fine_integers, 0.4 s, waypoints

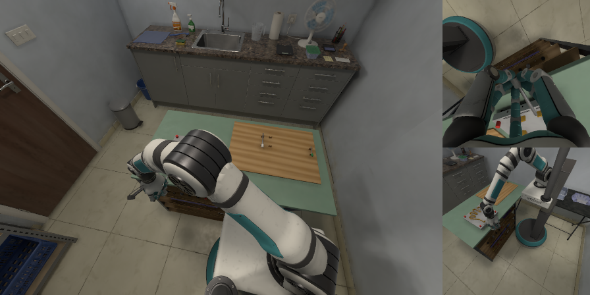R 228 561 917, -7 -1 -100, 99 11 -7, 18, tips 0 -17 145, 13 -3 145, 11 11 144, -13 14 144, -13 -4 146. Base. Head 12 54. Camera 12 206 1699, 57 11 -81, 20 -98 0
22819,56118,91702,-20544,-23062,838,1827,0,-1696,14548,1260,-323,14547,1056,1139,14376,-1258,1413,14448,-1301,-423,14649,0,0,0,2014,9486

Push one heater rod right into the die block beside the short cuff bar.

22273,56794,87656,-20388,-22847,1129,335,0,-373,13823,-1141,-692,13117,-638,934,13675,151,326,13450,1396,-815,12948,1,2,0,2020,9488
